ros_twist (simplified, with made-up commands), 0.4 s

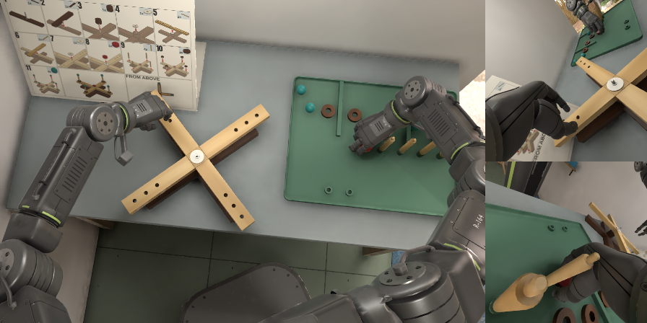R 363 -439 20, 0 0 -100, -9 100 0, 34, tips 13 16 105, 20 62 105, 5 63 105, -9 34 56, -18 33 50. L 576 -6 133, 6 -7 -100, -21 97 -8, 11, tips 12 -23 104, 13 -56 105, 5 -36 62, -9 -34 56, -18 -33 50. Base. Camera 187 -37 1130, 23 -10 -97, -40 -92 0

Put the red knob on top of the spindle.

right_twist: {linear: {x: 0.000, y: 0.000, z: 0.000}, angular: {x: 0.00, y: 0.00, z: 0.00}}
right_gripper: {position: 0.011}
right_thumb: {thumb_x: 0.000, thumb_y: 0.010, thumb_z: 0.000}
right_index: {index_x: 0.000, index_y: -0.017, index_z: 0.000}
right_middle: {middle_x: 0.000, middle_y: -0.015, middle_z: 0.000}
right_ring: {ring_x: 0.000, ring_y: 0.000, ring_z: 0.000}
right_little: {little_x: 0.000, little_y: 0.000, little_z: 0.000}
left_twist: {linear: {x: 0.000, y: 0.000, z: 0.000}, angular: {x: 0.00, y: 0.00, z: 0.00}}
left_gripper: {position: 0.011}
left_thumb: {thumb_x: 0.000, thumb_y: 0.000, thumb_z: 0.000}
left_index: {index_x: 0.000, index_y: 0.000, index_z: 0.000}
left_middle: {middle_x: 0.000, middle_y: 0.000, middle_z: 0.000}
left_ring: {ring_x: 0.000, ring_y: 0.000, ring_z: 0.000}
left_little: {little_x: 0.000, little_y: 0.000, little_z: 0.000}
cmd_vel: {linear: {x: 0.000, y: 0.000}, angular: {z: 0.000}}
